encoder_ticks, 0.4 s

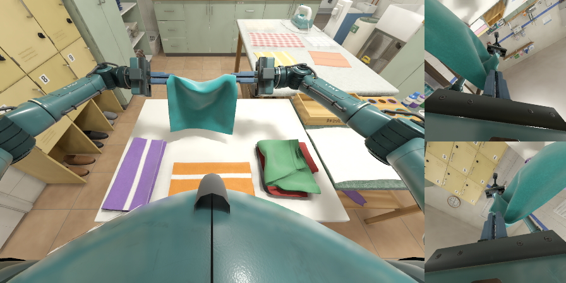R joints 66 33 -66 61 -22 67 -137, 578 -73 1069, -1 100 0, -70 0 -72, 4. L joints 69 40 -73 59 -14 73 -141, 576 132 1068, -1 -100 -2, 70 -1 71, 4. Torso joints 413. Base. Head 0 52. Camera 105 0 1334, 62 0 -78, 0 -100 0
2794,2429,1295,2745,1803,2805,484,4,2836,2499,1214,2717,1885,2875,443,4,413,0,0,2048,2047,2635

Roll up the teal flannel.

2785,2434,1302,2758,1816,2795,495,2,2830,2499,1220,2718,1898,2877,454,2,413,0,0,2048,2047,2635
